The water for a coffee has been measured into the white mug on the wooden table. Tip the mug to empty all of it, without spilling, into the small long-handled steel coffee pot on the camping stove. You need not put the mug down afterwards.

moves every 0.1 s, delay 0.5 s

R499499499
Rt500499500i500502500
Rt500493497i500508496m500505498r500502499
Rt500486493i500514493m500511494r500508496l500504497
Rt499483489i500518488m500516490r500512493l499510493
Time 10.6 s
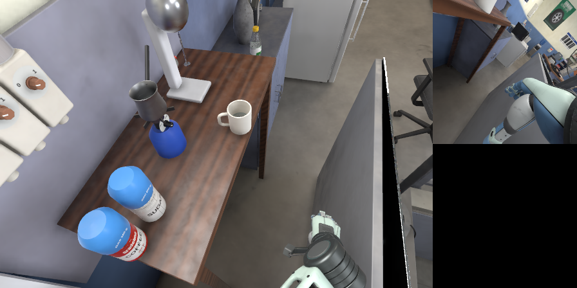C555 R545673290500600500535500594081t513490603i518589604m503590605r489590602l476588586e459622196

Rt500486489i500515489m500516488r500518487l498515486
Ri500510491l498513488
Rt500496495i500507493
Rt500498498i500505495m500502498r500504497
Ri500504496m500501499l499503496
R499497501500500501500i500504495
R498496504501500503500i500504496
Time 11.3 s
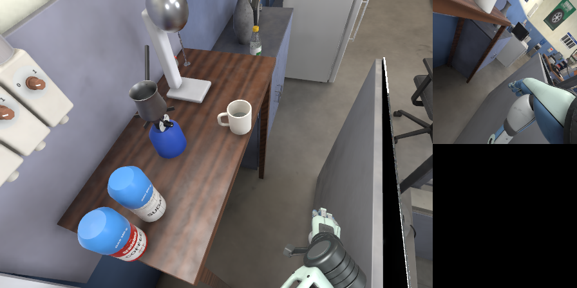C555 R545673290500600500535500594081t512471592i518606596m503607594r489605593l476598578e459622196

R497493510502499506500i501503496l499503497
R496490516503498509500i501503496
R495487521505498513500i501503496l499503496
R494485525506499516500i500502496
R494484528505499517500l500501499
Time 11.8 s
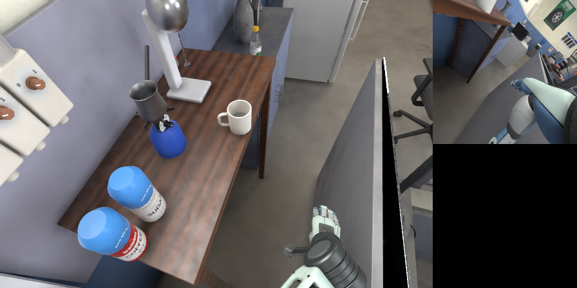C555 R545672290499600500535500594081t512469589i517609593m503610591r489611588l475602574e459622197

R493484529505498517500
R492484529506498517500i500499500
R492483530506498517500
R492483530506498517500
R491484531506497518500
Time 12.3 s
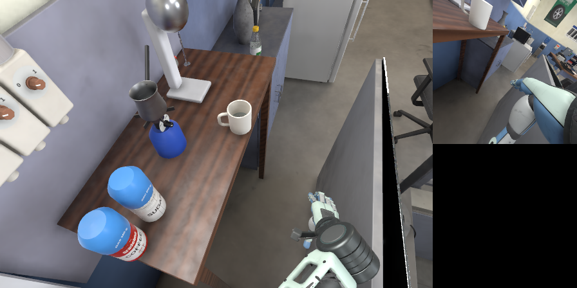C555 R541666302476597507532502595081t512469589i518611591m503611591r489611588l474605569e470626205

R490483532506497517500
R490483533505498517500
R488483533505498517500
R488483534506498517500
R488482535506498518500
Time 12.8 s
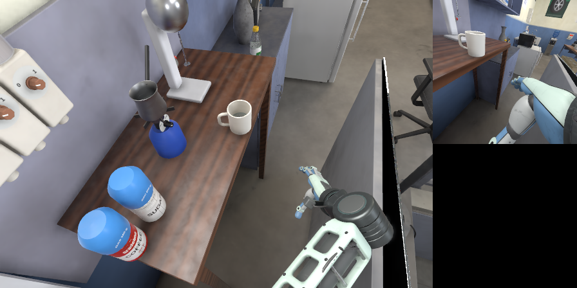C555 R536657319445583513527503596081t512469589i518610590m503611591r489611588l474605569e483633217

R487482537505498518500
R486481538505498517500
R485480538506497517500
R486483535505498516500
R488485531504498514500
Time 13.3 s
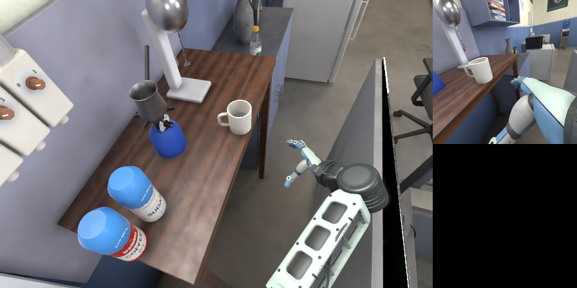C555 R530648336423562516522503597081t512469589i518610590m503611591r489611588l474605569e493642227

R490487523503499511500
R493492515502499507500
R495494507502500503500
hold
hold
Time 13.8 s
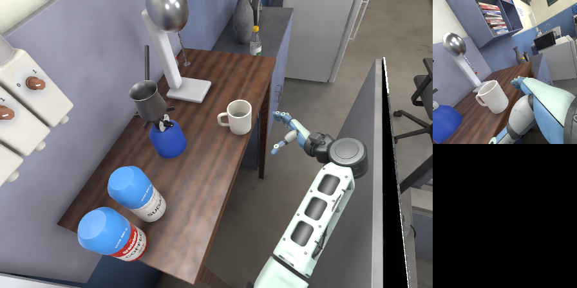C555 R521637358406530515516501599081t512469589i518610590m503611591r489611588l474605569e502662248

R499499500
hold
hold
R497504503i500499500r500499500
R495510509t500502502i500497502m500498502r500497502l501498502
